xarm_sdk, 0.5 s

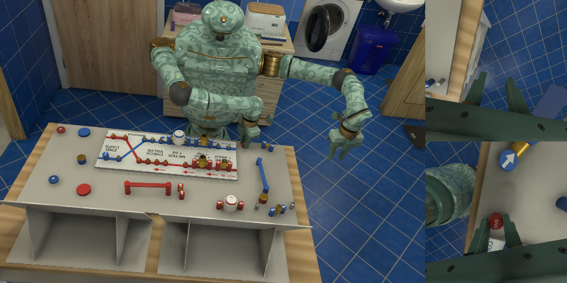R 343 159 32, -1 1 -100, 88 48 -1, 24. L 512 478 173, -1 1 -100, -12 99 1, 34. Base. Camera 1433 -48 1045, -73 5 -68, -4 99 11
right.set_servo_cartesian([342.7, 159.0, 32.4, -179.5, -0.7, 118.4])
right.set_gripper_position(184)
left.set_servo_cartesian([511.7, 477.6, 172.6, 179.5, -0.4, -173.0])
left.set_gripper_position(265)
base.move(0.0, 0.0, 0.0)

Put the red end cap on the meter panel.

right.set_servo_cartesian([342.2, 158.7, 97.8, -179.3, -0.4, 118.5])
right.set_gripper_position(94)
left.set_servo_cartesian([511.5, 477.5, 172.8, 179.5, -0.4, -173.0])
base.move(0.0, -0.1, 0.0)
